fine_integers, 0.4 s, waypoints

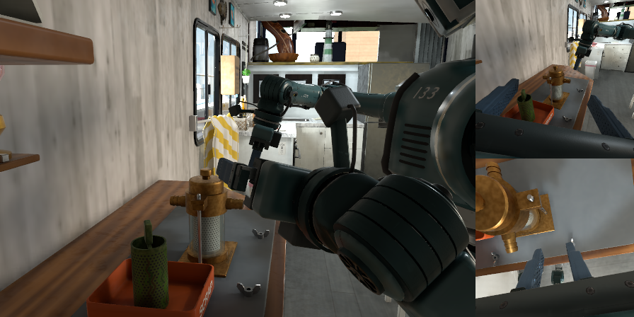R 445 -177 1107, 27 4 -96, 14 -99 0, 36. L 323 257 1208, 52 -85 -7, -83 -49 -26, 110. Base. Camera 258 666 1316, 25 -95 -20, -97 -25 0
44474,-17712,110703,-30811,-2235,-4280,3635,32299,25742,120815,15942,-11931,17281,11000,0,0,0

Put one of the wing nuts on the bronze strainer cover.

42619,-22125,96992,-31440,-1733,154,3335,32315,25759,120798,15945,-11930,17280,11000,2,1,0
